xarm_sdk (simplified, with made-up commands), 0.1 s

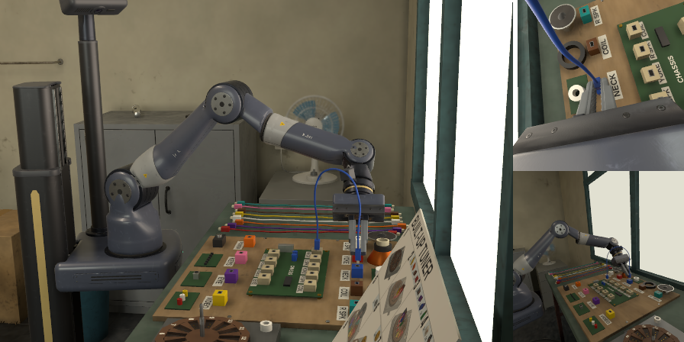R 589 -376 849, -12 -66 -74, -98 19 0, 11. Base. Camera 334 -1702 1317, 3 98 -22, 100 -4 -2
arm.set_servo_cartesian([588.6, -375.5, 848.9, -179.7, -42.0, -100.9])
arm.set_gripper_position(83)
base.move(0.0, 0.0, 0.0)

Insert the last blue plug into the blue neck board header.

arm.set_servo_cartesian([587.4, -376.4, 845.1, -179.7, -42.0, -100.9])
arm.set_gripper_position(0)
